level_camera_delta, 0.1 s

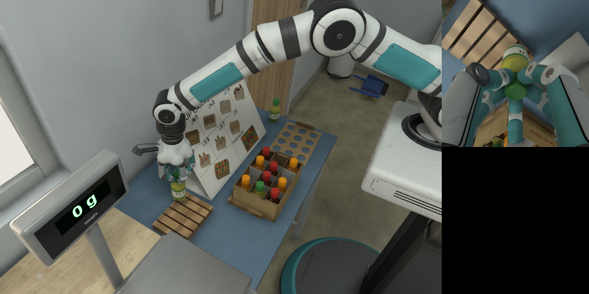R -124 712 628, -1 100 0, 67 0 75, 19, tips 0 -17 147, 17 -5 146, 11 15 146, -11 15 146, -17 -5 146. Base. Camera 870, 1 69 73, 100 -1 0

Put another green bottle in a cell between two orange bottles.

R541467507500500500485t500523485i472509479m482475478r519474477l529509479 B500500500
